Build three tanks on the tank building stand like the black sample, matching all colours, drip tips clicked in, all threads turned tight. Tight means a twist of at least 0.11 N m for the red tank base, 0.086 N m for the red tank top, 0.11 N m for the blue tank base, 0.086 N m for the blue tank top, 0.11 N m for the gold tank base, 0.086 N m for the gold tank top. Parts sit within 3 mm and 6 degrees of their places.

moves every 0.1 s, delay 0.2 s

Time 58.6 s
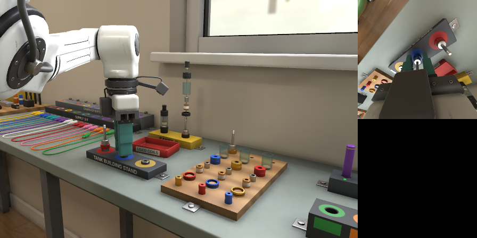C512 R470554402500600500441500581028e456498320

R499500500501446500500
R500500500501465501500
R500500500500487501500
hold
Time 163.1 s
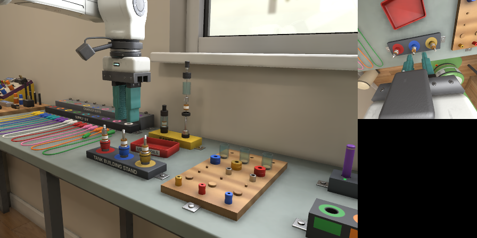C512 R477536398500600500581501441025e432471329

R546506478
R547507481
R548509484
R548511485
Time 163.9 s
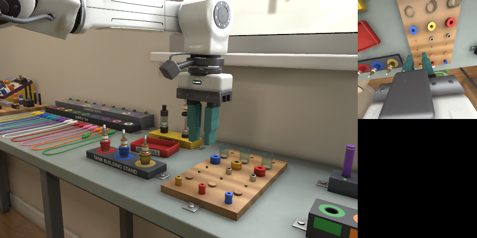C512 R517544385500600500581500441025e450480337

R517519496
R508515498
R502508500
hold
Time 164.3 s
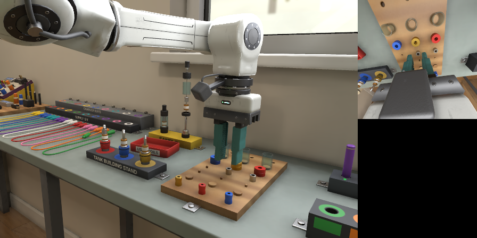C512 R526552383499600500581500441025e457484338

hold
hold
R500506500
R500511500
R500511499
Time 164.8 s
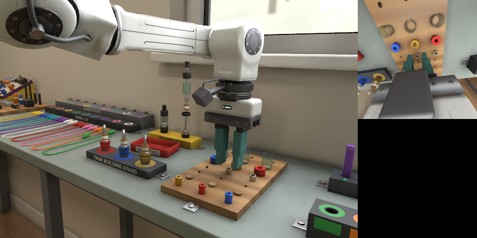C512 R526553383500600500581500441025e457485338

R500506500
R500503500
R500501500
hold
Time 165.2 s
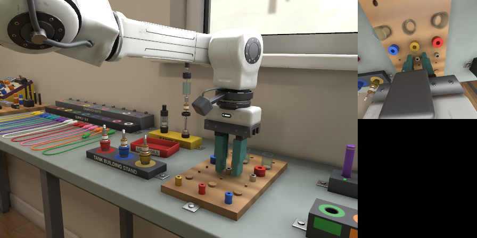C512 R526557383500600500581500441025e458486337

R500499500500500500484
hold
hold
R500500500
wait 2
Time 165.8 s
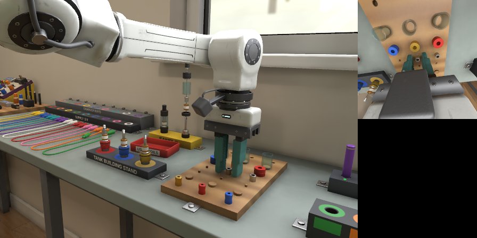C512 R526557383500600500581500441017e458486337

hold
hold
R500490500500500500497
R498478500
R490468504e487486506
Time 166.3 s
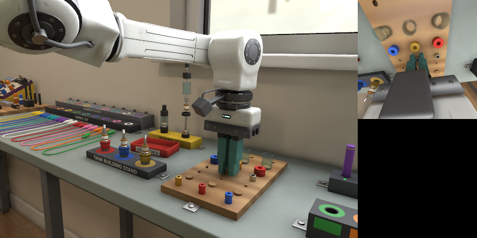C512 R526557383500600500581500441011e458486338

R480465508
R468469513
R460477515
R454484517
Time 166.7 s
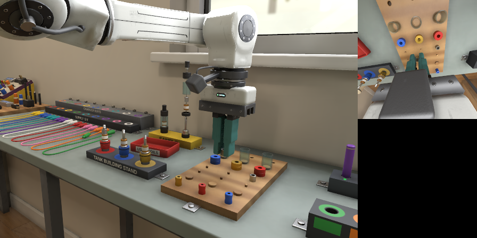C512 R520544385500600500581500441011e451480338

R453489518
R452492519e476487492
R452495519e478486492
R451497519
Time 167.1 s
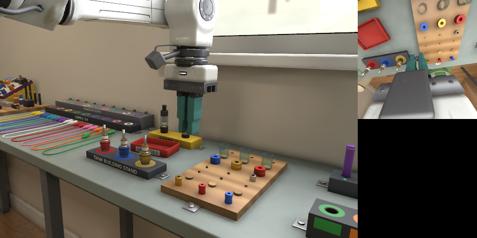C512 R501538392500600500581500441011e440475334

R452499519
R457502517
R463503514
R474505510
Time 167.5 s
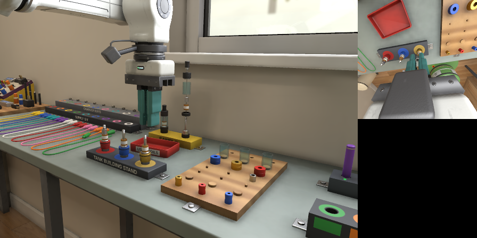C512 R480537399500600500581500441011e434471331

R484505506
R494504502
R498501500
hold
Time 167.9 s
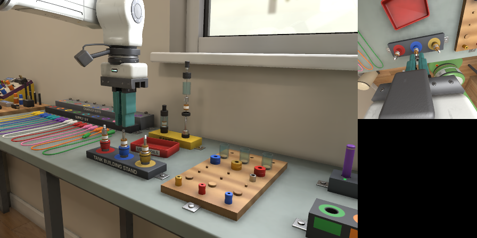C512 R470539402500600500581500441011e433471330

hold
R500501500
R500503501
R501503500
R501503500
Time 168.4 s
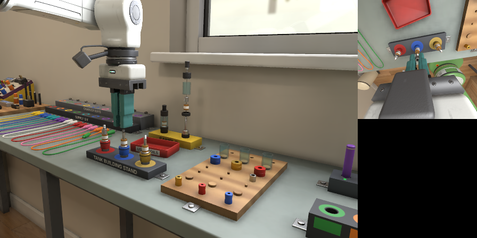C512 R470539402499600500581500441011e433471329

R500503500
hold
R500501500
hold
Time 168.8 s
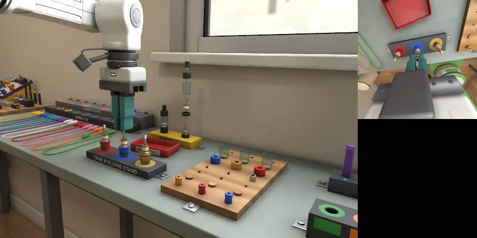C512 R470541403499600500581500441011e433472330

hold
hold
R500503499
R500507499
R500510500
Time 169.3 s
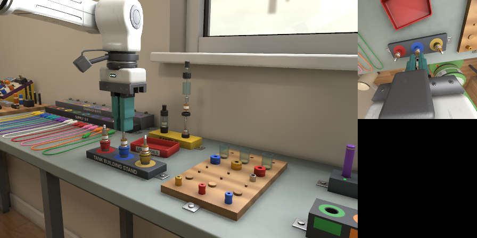C512 R470542403499600500581500441011e433472329

R500510500e501501501
R500507500
R499504500
hold
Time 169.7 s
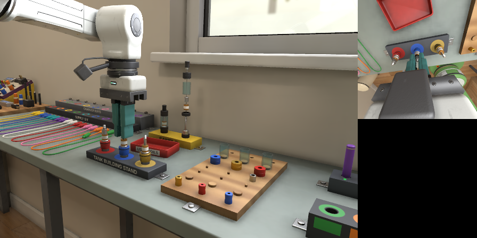C512 R470545403499600500581500441011e434473330

hold
hold
R500500500500500500514
hold
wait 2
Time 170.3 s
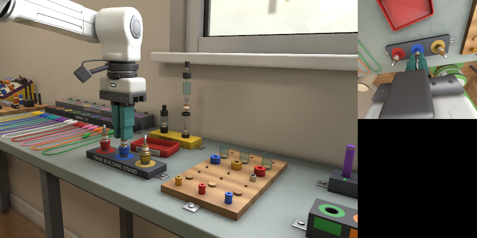C512 R470546403500600500581500441014e434473330

hold
hold
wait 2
R500488500
R502477499
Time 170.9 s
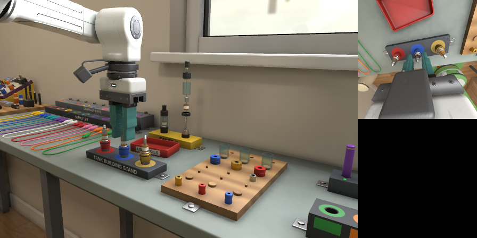C512 R470546403499600500581500441025e434473330

R511471495
R524473489
R538481483
R547492479e510504507
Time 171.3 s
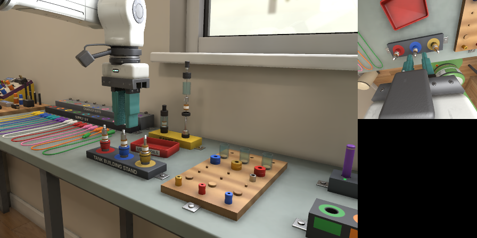C512 R475536401499600500581500441025e432470330

R551500477e515507509
R551502477e518509509
R552505476e521512509
R552507476e524513510
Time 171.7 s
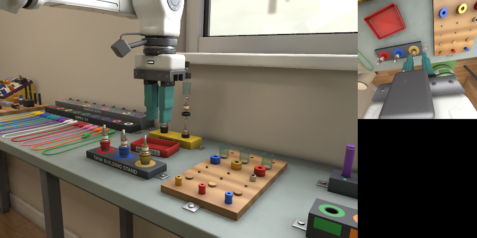C512 R496534392499600500581501441025e438473334

R551509477e526513510
R550512477e528513509
R548517478
R546521479
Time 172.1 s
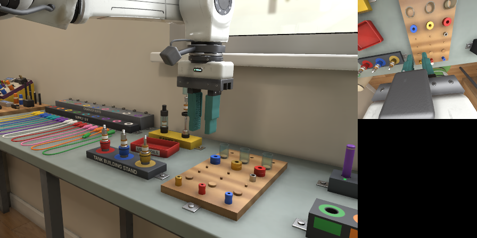C512 R518538383499600500581500441025e449478338

R538525483
R528527487
R516524492
R507518497
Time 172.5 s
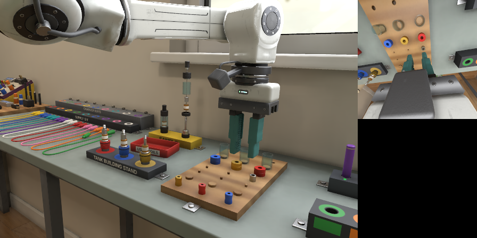C512 R534548377499600500581500441025e460485340

R502509500
hold
hold
hold
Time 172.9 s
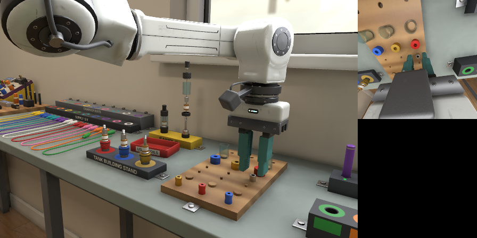C512 R536553376500600500581500441025e463487339

R499505499
R499510499
R500511499
R500507500
R500503500
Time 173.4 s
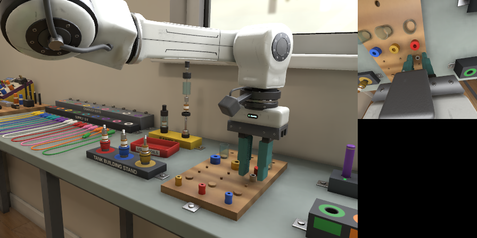C512 R536556376500600500581500441025e463488338

hold
R500500500
R500500500500500500484
hold
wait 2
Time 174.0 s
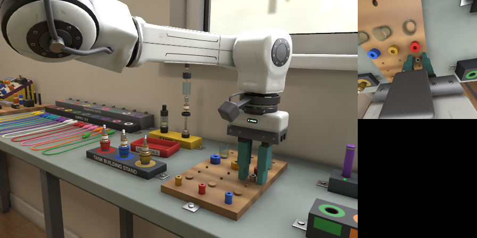C512 R536557376500600500581500441025e463488338

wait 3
R500500500500500500497
hold
hold
R500490500e497494505
R498479500
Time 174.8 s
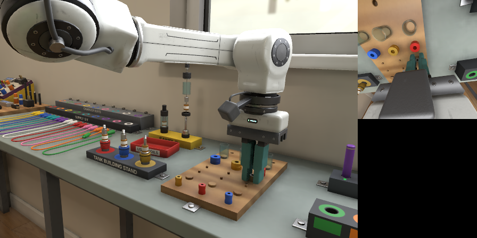C512 R536557376500600500581500441011e463488338

R491469503
R483465506
R471469511
R462477514
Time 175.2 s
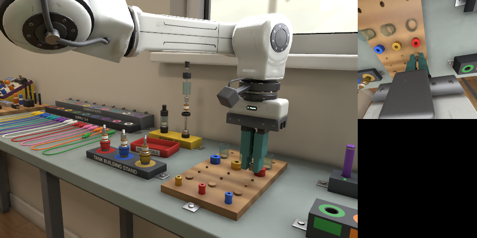C512 R533548377500600500581500441011e458484340

R456484516
R455488516e470487491
R454492517e472487491
R454494517e474488489
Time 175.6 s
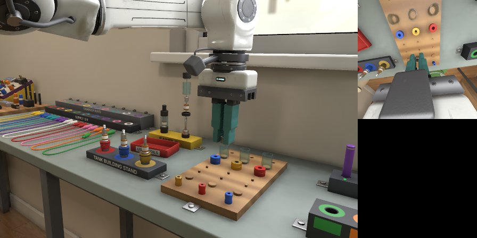C512 R517539382500600500581500441011e446479336

R454497517e476490488
R454499517
R458502515
R465503513
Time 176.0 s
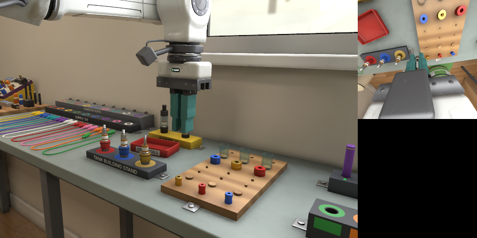C512 R497537388500600500581500441011e436474331

R476505509
R485506505
R493504502
hold
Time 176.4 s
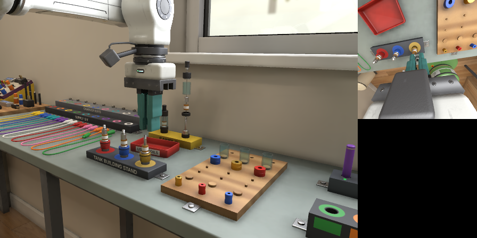C512 R484539393500600500581500441011e433474328

hold
hold
R500501499
R500502499
R501503500
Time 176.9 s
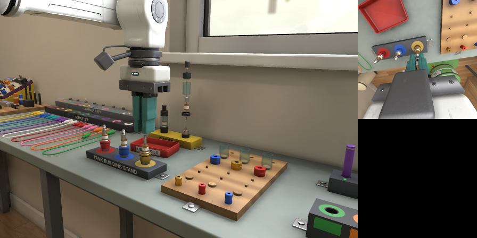C512 R483539393500600500581500441011e433474328

R501503500
R500503500
R499502500
hold
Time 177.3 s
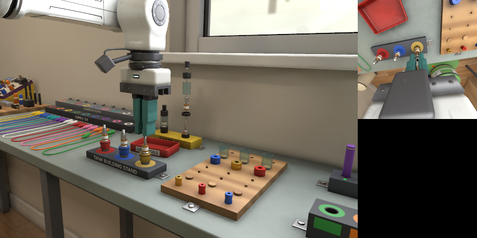C512 R483541393500600500581500441011e433474328

R500500500
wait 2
R500503500
R500507500
R500510500
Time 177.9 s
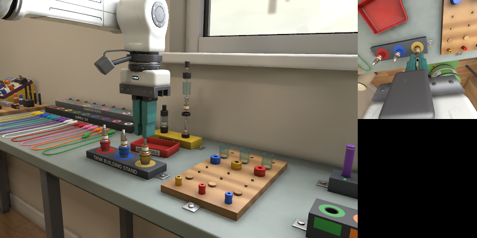C512 R483542393500600500581500441011e433475327

R500510499
R500507499
R500504500
R500502500
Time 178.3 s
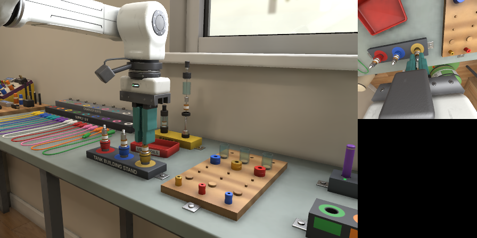C512 R483545393500600500581500441011e434476327

hold
hold
hold
R500500500500500500514
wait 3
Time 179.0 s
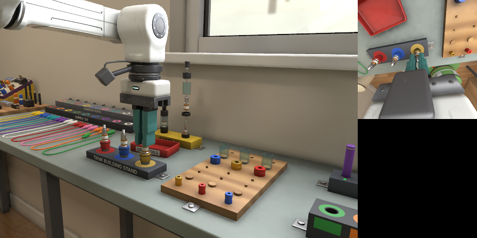C512 R483546393500600500581500441011e435477327

hold
hold
hold
hold
